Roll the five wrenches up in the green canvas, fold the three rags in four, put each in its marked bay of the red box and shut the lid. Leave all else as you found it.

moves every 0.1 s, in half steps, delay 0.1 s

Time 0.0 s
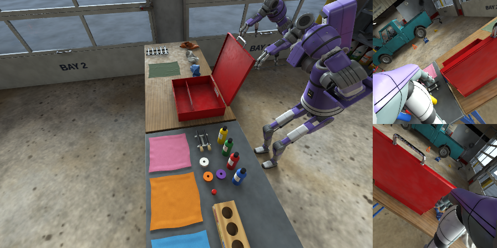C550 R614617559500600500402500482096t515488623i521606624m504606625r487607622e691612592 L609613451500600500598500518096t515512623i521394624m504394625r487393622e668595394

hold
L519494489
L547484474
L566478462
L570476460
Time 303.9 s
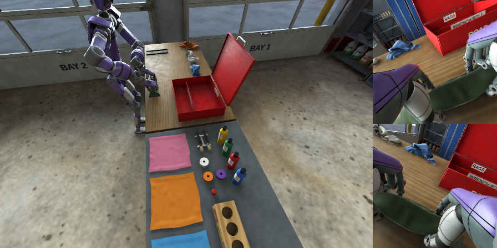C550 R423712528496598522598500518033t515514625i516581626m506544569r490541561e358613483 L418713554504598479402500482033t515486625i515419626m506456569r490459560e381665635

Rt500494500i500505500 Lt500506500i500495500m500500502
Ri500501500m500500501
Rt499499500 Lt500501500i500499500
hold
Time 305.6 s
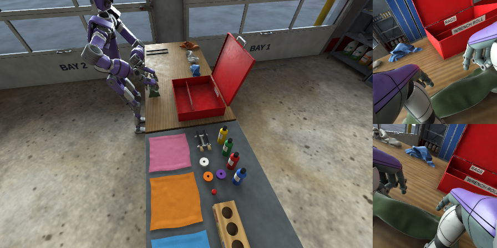C550 R423707528496598521598500518060t515496624i515598625m506543574r490540566e356610482 L419707555504598479402500482060t515504624i515402626m506457574r490460566e382664636

R499472491495500499500 L502472515504500502500
R501470483492500498500 L506468536508500502500
R501470478489500497500 L508468549511500503500e522486529
R501470478487500498500 L508470549511500503500e522484529
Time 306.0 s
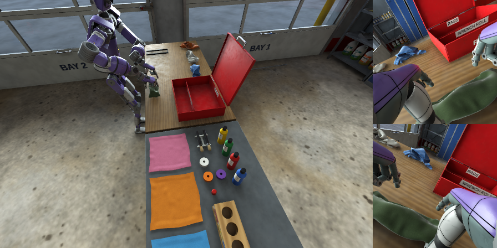C550 R423700525497598517598500517060t515495624i515598625m506543574r490540566e352606482 L419700560503598483402500482060t515504624i515402626m506457574r490460566e384663638

R502468476487500498500 L508468549513500502500e522482529
R500468477490500499500 L507468547513500502500e531470528
R500468477490500499500 L507468547511500503500e535464530
R502468476489500497500 L507468547512500504500e536456532
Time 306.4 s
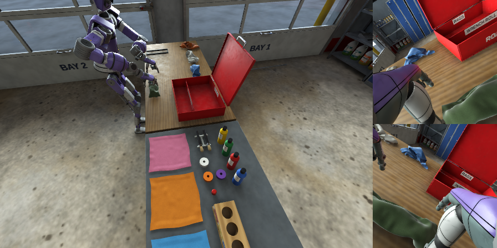C550 R424693520499600508598500517060t515495624i515598625m506543574r490540566e348602482 L421693571502600491402500482060t515504624i515402626m506457574r490460566e390658645

R500470477489500497500 L508470549512500504500e537446531
R500470477489500497500 L508468549513500502500e533448531
R501480486493500500500 L504480530508500502500e518472517
hold
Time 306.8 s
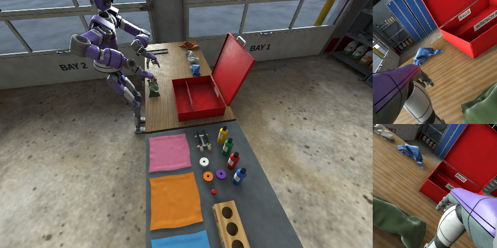C550 R424687514501600500598499517060t515495624i515598625m506543574r490540566e344597483 L422687582500600499402500482060t515504624i515402626m506457574r490460566e397648652

hold
hold
L500498500
R500500500t500499500i500501500
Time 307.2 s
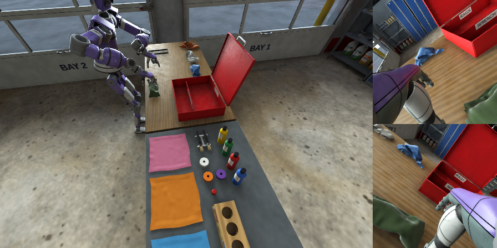C550 R424686514500600500598500517060t515495624i515598625m506543574r490540566e344597483 L422686582499600500402499482060t515504624i515402626m506457574r490460566e398647653

Rt500497500i500503500
Rt500495499i500505499
Rt501494499i501505499
Ri501504499
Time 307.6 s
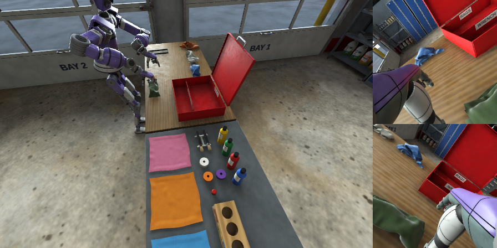C550 R424686514500600500598500517067t515492624i515603625m506543574r490540566e344597483 L422686582499600500402499482060t515504624i515402626m506457574r490460566e398646653

Ri500502499
Rt500499500
hold
hold
Lt500501500i500499500
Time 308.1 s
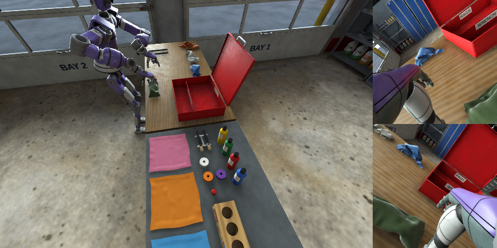C550 R424686514500600500598500517072t515488623i515606623m506543574r490540566e344597483 L422686582499600500402499482060t515504624i515402626m506457574r490460566e398646653

Lt500503500i500497500
Lt500505499i500495499
Lt500506499i500495499
Li500496499
hold
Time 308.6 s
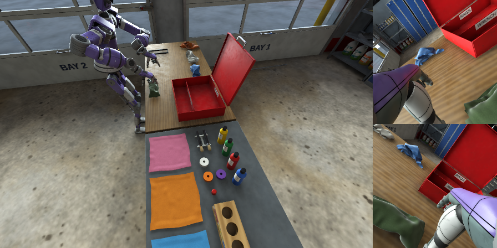C550 R424686514500600500598500517072t515488623i515606623m506543574r490540566e344597483 L422686582499600500402499482067t514509624i515398625m506457574r490460566e398646653

Lt501501500
hold
Rt500503501i500495502 L501500502t500495501i500504501
R512492521t500504501 L512496523t500493502i500507502m500500499e506490525
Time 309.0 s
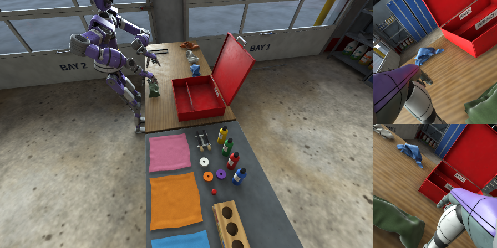C550 R424686514500600500598500517072t515488623i515606623m506543574r490540566e344597483 L422686582499600500402499482071t515512623i515395624m506457574r490460566e398646653

R530482550t500502501i500494502 L528490553t500498501i500503501m499500500e515468556
R540476567t500505501i500495501 L537488573t500496500i500506500m499500500e512466574
R542474573t500507500i500496500 L540486578t500496500i500506500m500500501e503476578
R541474571t500512500i500492499 L539486577t500489500m501500500e494482576
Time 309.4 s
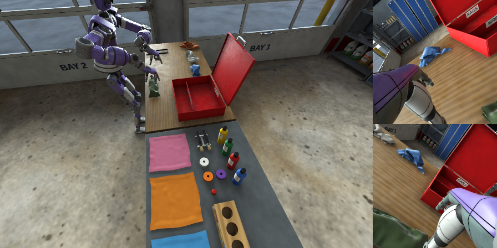C550 R429683523500600500598500518065t515491624i515599626m506543574r490540566e349601482 L427684592500600500402500482063t515508624i515401626m506457574r490460566e400642663

R541474571i500496499 L541486576i500505500e491482573
R541474569t500509499i500493500 L540486574i500505500e487482571
R541476569t500505500i500494500 L538488575499500498500t500496499i500505500e485482568
R545486564499500503500t500506500i500494500 L539492561500500500500i500505500
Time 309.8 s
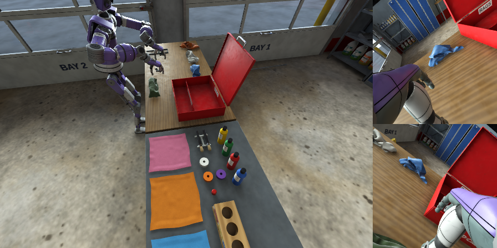C550 R439677541500600500598500517046t515506624i515590625m506543574r490540566e362609483 L437681611500600500402500482048t515496625i515410625m507457574r490460566e398638679

R550500556500500504500t500505500i500495500 L539500542499500503500t500496500i500505500
R555508549500500504500t500505500i500495500 L541502529499500505500t500497500i500505500
R558510549499498505500t499500500i500499500 L544504530499500505500t500497500i500505500
R557510552t500501500i500498500 L544504530500500504500t500497500i500503500
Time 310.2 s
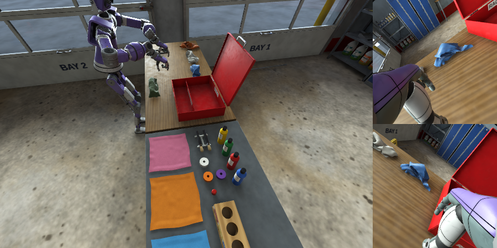C550 R450677553496600500598504517037t515511624i515583625m506543574r490540566e378618489 L445681620497600499402497482040t515492625i515416625m507457574r490460566e396635687

R556508555499500503500t500509500i500490500m500500498r500500499 L542506531500500504500t500497500i500503500
R555508549499500505500t500502500i500497500m499500500r500500501e565520550 L539506530499500505500t500497500
R555510549499500505500t500506500i500494500m500500499r500500499e562514552 L541504529t500499500i500503500
R556510550499500503500t500498500i500503500m500500501r500500501 L541502529499500503500t501489499i501512499m500500498r500499498
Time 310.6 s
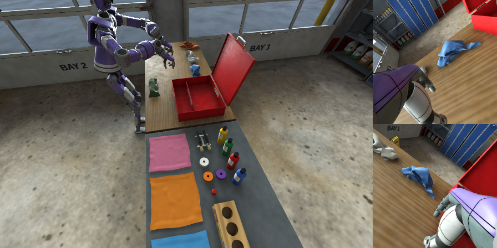C550 R463678564492600499598508518030t515515624i515577625m506543574r490540566e394625499 L454682627493600499402493482035t515488625i515420625m507457574r490460566e395634689

R554510551499500503500i500502500 L541504529499500505500t500498500i500501500m499500500r500499500
R538504536 L529504520i500497500m500500501r500500501
R515502514500500500500 Lt499503500
L500500500
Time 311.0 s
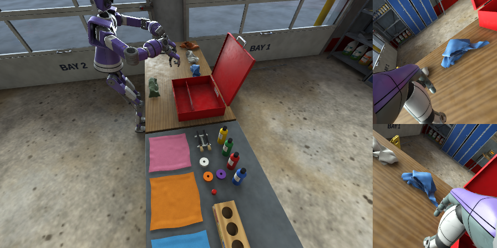C550 R472680573490599498598510518032t515514624i515579625m506543574r490540566e404628511 L462683632490599498402490482031t515485625i515422625m506457574r490460566e395633689

hold
hold
B506498500
B519494500
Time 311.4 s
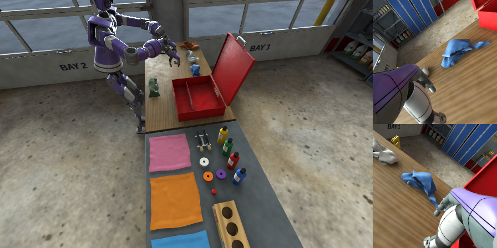C550 R472680573490599498598510518032t515514624i515579625m506543574r490540566e405628511 L462683632490600498402490482032t515486624i515421625m507457575r490460566e395633689

B534490500
B544486500
B545486501
B538488501
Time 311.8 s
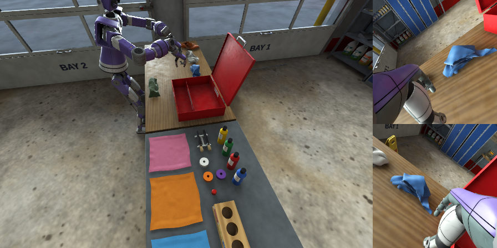C550 R488680571490599498598510518032t515514624i515579625m506543574r490540566e418628509 L478683630490600498402490482032t515486624i515421625m507457575r490460566e408633688

B523493500
hold
hold
hold
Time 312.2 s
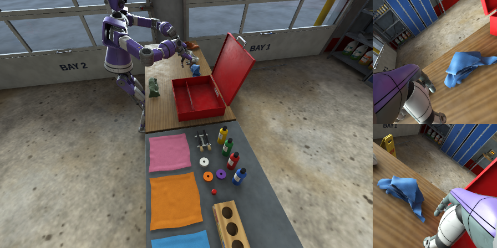C550 R497681570490599498598510518032t515514624i515579625m506543574r490540566e430628508 L487683629490599498402490482032t515486624i515421625m507457575r490460566e420633686

hold
hold
hold
hold
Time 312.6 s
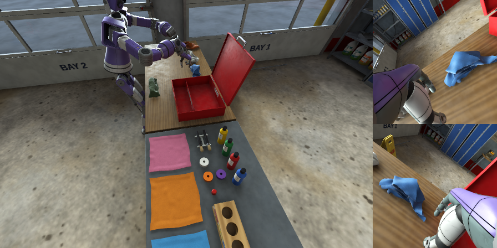C550 R497680570490599498598510518032t515514624i515579625m506543574r490540566e429628508 L486683629490600498402490482032t515486624i515421625m507457575r490460566e419633686

R495486477500494500500 L503502486502500492500t500499500i500501500
R495476454500490500500 L509506472502500485500t500498500i500502500
R496472447500488500500 L511508463503500482500t500494500i500504500m500500499r500500499
R494472448500486500500 L512508465504500479500t500498500i500502500m499500500
